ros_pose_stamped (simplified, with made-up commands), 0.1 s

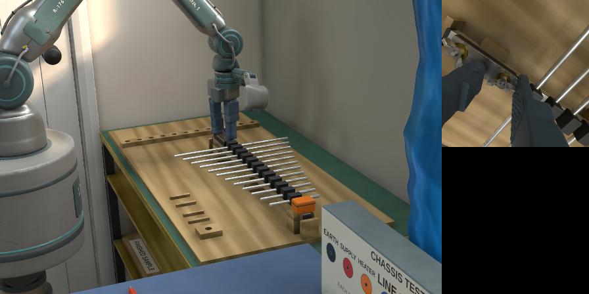R 573 48 93, 0 -1 -100, 45 -89 1, 37. Base. Camera 177 -1748 707, 19 92 -33, 97 -22 -5
pose: {position: {x: 0.5735, y: 0.0480, z: 0.0932}, orientation: {x: 0.973, y: 0.232, z: 0.000, w: 0.003}}
gripper: {position: 0.0369}
base: {forward: 0.0000, left: 0.0000, turn_left: 0.000}

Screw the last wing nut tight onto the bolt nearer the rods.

pose: {position: {x: 0.5804, y: 0.0530, z: 0.0933}, orientation: {x: 0.884, y: 0.467, z: 0.000, w: 0.003}}
base: {forward: 0.0001, left: 0.0001, turn_left: 0.000}
